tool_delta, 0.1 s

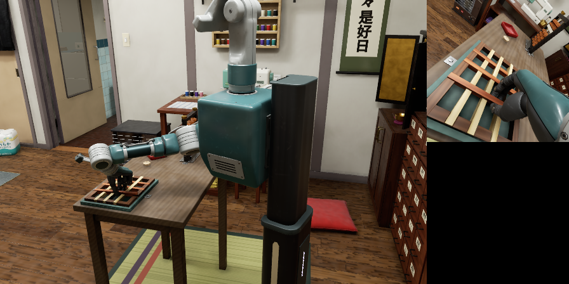R -375 649 1200, -1 100 3, 29 -2 96, 8, tips 15 35 124, 23 59 125, 6 59 125, -10 42 58, -21 41 53. Base. Camera 1440, -1 35 94, 100 2 0

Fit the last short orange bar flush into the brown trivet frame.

R499501497500500501492t501506499i500496499m500497499r500500500l500500500 B500500500
